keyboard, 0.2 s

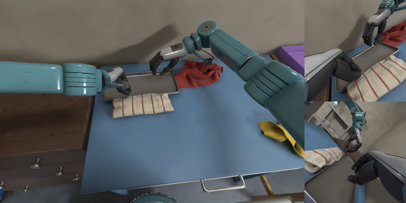R 26 405 439, -43 90 -4, -87 -43 -24, 19, tips 15 31 125, 21 66 125, 4 64 126. L -92 407 342, 30 95 6, 5 5 -100, 0, tips 14 -39 124, 21 -48 125, 4 -50 125. Base. Head -6 54. Camera 1261, 0 81 58, 100 0 0

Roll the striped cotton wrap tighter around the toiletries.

R> d2 r3 s19 k3 e6 x10 thumb 0 4 0 index 0 -3 0 middle 0 -4 0 L> d3 w18 i4 e3 j1
